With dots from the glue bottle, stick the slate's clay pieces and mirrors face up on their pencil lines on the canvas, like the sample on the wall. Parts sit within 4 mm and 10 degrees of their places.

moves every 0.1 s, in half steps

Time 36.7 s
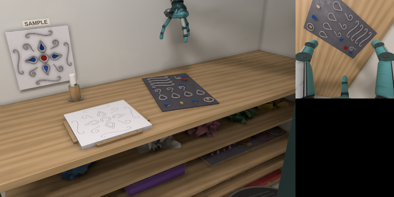C523 R535562591500600500468500595148t500416653i573542653m427542653e576484566

hold
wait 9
R504498508502496501500t500506500i495497500m505497500
R506496513501494503500t500512500i490494500m510494500
R505496510t500511500i490494500m510494500
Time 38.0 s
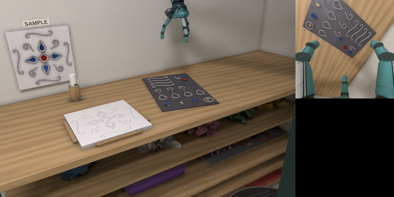C523 R536561593499600501465499594139t500422653i567539653m433539653e576483566

Rt500509500i491495500m509495500
Rt500506500i491495500m509495500
Rt500505500i491495500m509495500
Rt500505500i491495500m509495500
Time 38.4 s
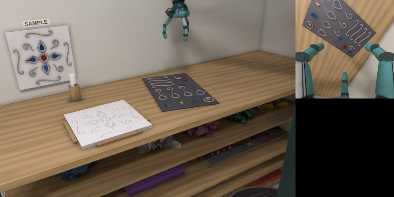C523 R536561593499600500465499594115t500432653i556532653m444532653e576483566

Rt500507500i491495500m509495500
Rt500508500i491495500m509495500
Rt500508500i490494500m510494500
Rt500508499i490494499m510494499
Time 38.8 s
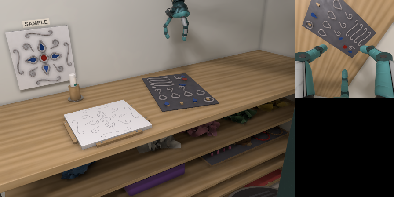C523 R536561593499600501465499594092t500441653i545526653m455526653e576483566

Rt500508500i490494495m510494495
Rt500508500i490494490m510494490
Rt500509500i489494485m511494485
Rt500512493i496498493m504498493
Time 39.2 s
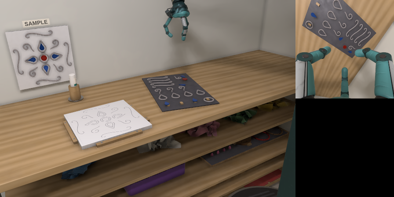C523 R536561593499600501465499594064t500451653i531518643m469518643e576483566

R501502504502498501500t500512490i497498494m503498494
R500506515503496505500t500511487i498499497m502499497
R500510525503492509500t500509494
R504514535506488513500t500507500i492495495m508495495
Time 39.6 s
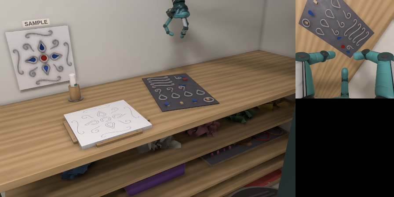C523 R536562596495600502462496592048t500466640i528516637m472516637e578486567

R502518545510486516500t500497503i500500499m500500499
R504520554510482520500t500499497
R509522562512476521500i504502502m496502502
R513520569516472522500t500502496
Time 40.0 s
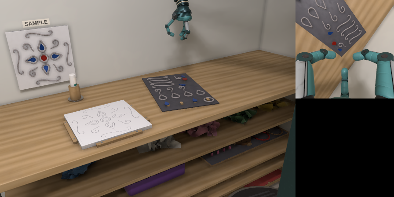C523 R537566607481598508451483585047t500467639i527516636m473515636e582491571

R520522574518468523500t500501498e536538520
R528522576520464521500t500501498e540544519
R537522575521462519500
R548522574524458516500
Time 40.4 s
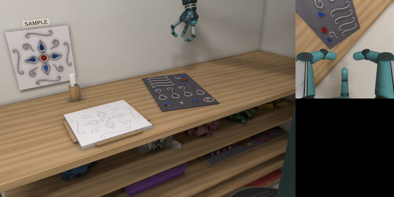C523 R542571624463592514435463566047t500468637i528516637m472516637e591499575

R559522572525454512500
R570522564525450508500
R578520557524448504500
R589522550524448497500
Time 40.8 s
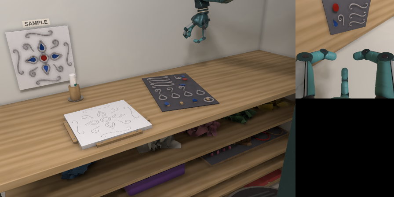C523 R557576638451586514420449531047t500468636i528516637m472516637e602510577

R600522543524448491500
R609522533521450486500
R616524525519450481500
R620522518517452478500
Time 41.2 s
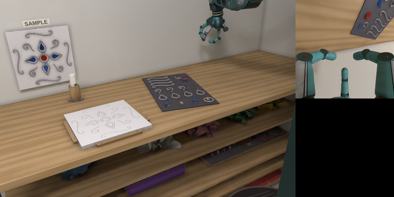C523 R581581646455589510411456490047t500468636i528516637m472516637e614520576

R620518511514456475500
R622516506509458471500
R618514500505462470500
R611512496505466470500
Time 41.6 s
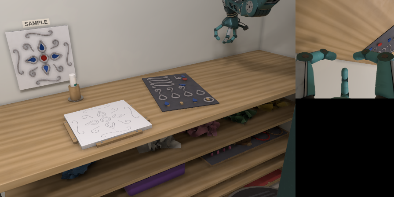C523 R608584647471596504412476459047t500468636i528516637m472516637e624529573

R603508493503470472500
R595504491500474473500
R581500490500480475500
R568500490499484479500
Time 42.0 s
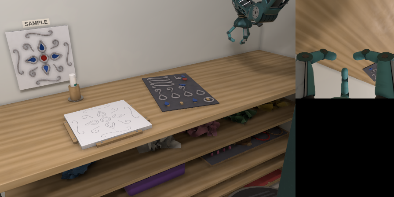C523 R630586645490600501419493441047t500468636i528516637m472516637e630534569

R553500492499488483500
R536498493499492489500
R522498497498496493500
R509500499
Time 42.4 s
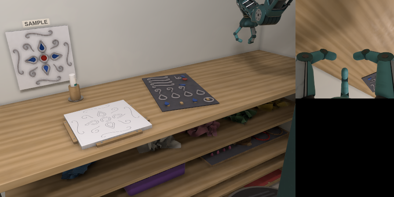C523 R639585643500600500423500436047t500468636i528516637m472516637e632536567

hold
hold
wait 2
B500500502
B500500506
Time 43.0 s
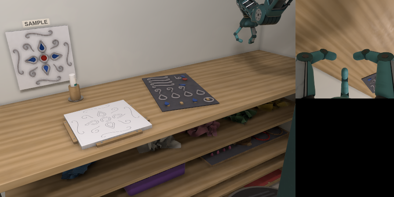C523 R639585643500600500423500436047t500468636i528516637m472516637e632536567

B500500511
B500500515
B500500520
R498500499 B500500524
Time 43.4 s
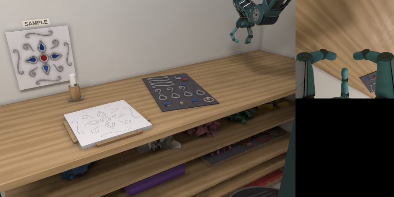C523 R632585643500600500426500433047t500468636i528516637m472516637e629536566

B500500529
R498500499500498500500 B500500533
B500500537
B500500540
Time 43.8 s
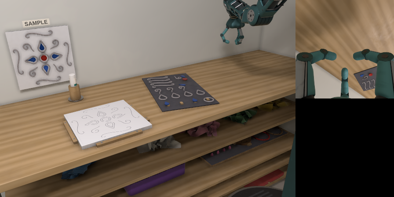C523 R617585641500600500434500425047t500468636i528516637m472516637e621536564

B500500544
B500500548
R498500499 B500500552
B500500556
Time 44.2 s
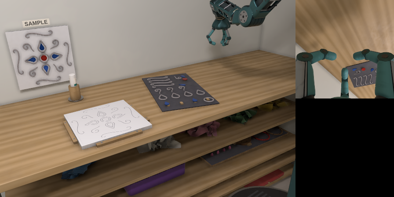C523 R595585635500600500445500417047t500468636i528516637m472516637e611536560

B500500560
B500500563
B500500565
B500500568
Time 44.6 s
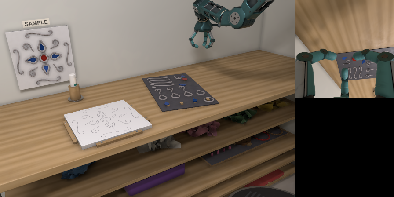C523 R568585623500600500462500408047t500468636i528516637m472516637e598536552

B500500570
B500500573
B500500576
B500500579
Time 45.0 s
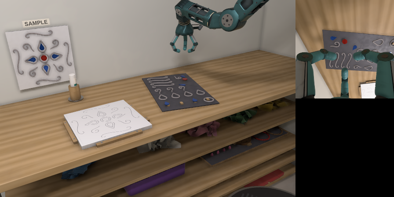C523 R541585603500600500483500401047t500468636i528516637m472516637e585536540

B500500580
B500500582
R501500498 B500500583
B500500585
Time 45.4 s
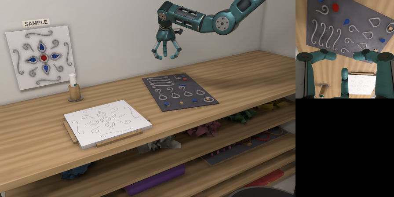C523 R516585573500600500508500400047t500468636i528516637m472516637e574536524

B500500585
B500500586
B500500586
B500500587
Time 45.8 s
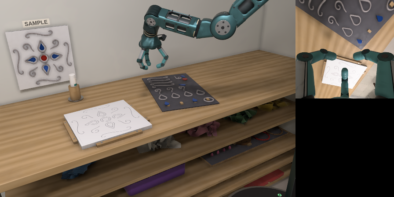C523 R499585537500600500533500406047t500468636i528516637m472516637e568536505

B500500588
B500500587
B500500586
B500500587
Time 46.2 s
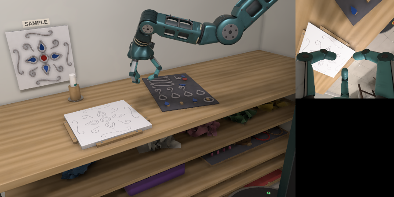C523 R491585497500600500557500418047t500468636i528516637m472516637e567536484

B500500586
B500500584
B500500582
B500500581
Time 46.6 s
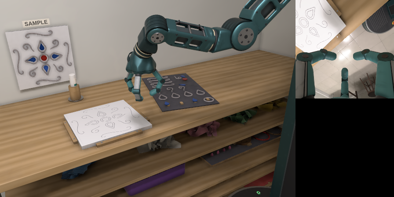C523 R494585458500600500576500435047t500468636i528516637m472516637e571536464

B500500579
B500500577
B500500575
B500500572
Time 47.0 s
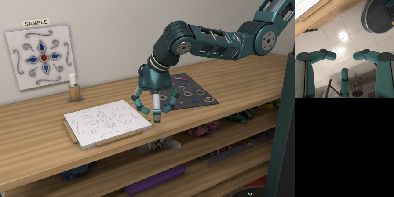C523 R506585423500600500589500455047t500468636i528516637m472516637e579536447

B500500570
B500500567
B500500564
B500500561
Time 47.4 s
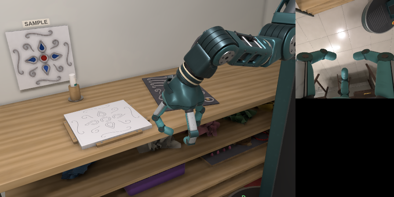C523 R523585396500600500596500474047t500468636i528516637m472516637e589536434

B500500558
B500500554
B500500550
R497500501 B500500547
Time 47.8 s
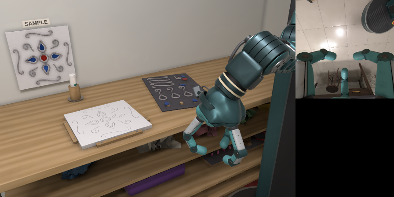C523 R540585377500600500600500490047t500468636i528516637m472516637e599536426

B500500543
B500500539
B500500535
B500500531
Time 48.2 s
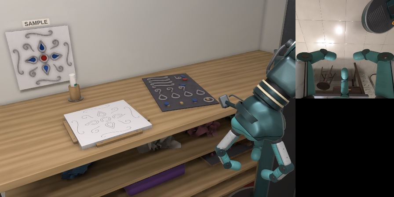C523 R554585365500600500600500502047t500468636i528516637m472516637e607536421

B500500526
B500500522
B500500517
R497500501 B500500513
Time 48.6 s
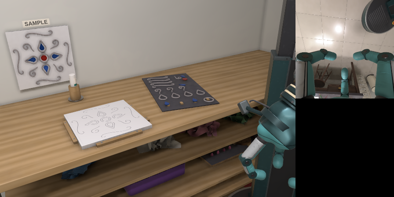C523 R563585359500600500600500509047t500468636i528516637m472516637e611536418

B500500508
B500500504
B501500499
B505500493
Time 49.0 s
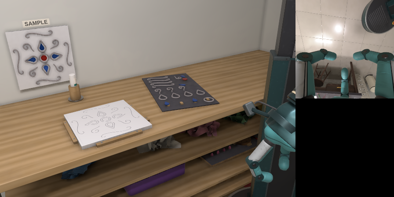C523 R565585358500600500599500511047t500468636i528516637m472516637e612536418

B509500486
B513500479
R499502497 B518500472
R498502499500502500500 B522499466
